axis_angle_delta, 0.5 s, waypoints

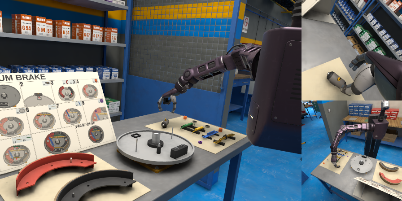R 432 -568 90, 0 0 -100, 100 -3 0, 46, tips 13 10 105, 20 69 105, 5 69 105, -9 34 56, -18 32 50. Base. Camera 189 530 378, 28 -93 -22, -95 -30 8

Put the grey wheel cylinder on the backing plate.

position: 0.0 0.0 -1.3; rotation: -0.43 -0.90 -0.01 0.2; gripper: 2.9; thumb: 0.1 0.8 -0.1; index: 0.0 -0.6 -0.1; middle: 0.0 -0.5 -0.1; ring: 0.0 0.0 -0.1; little: 0.1 0.0 -0.1
base: 0.0 0.0 0.0
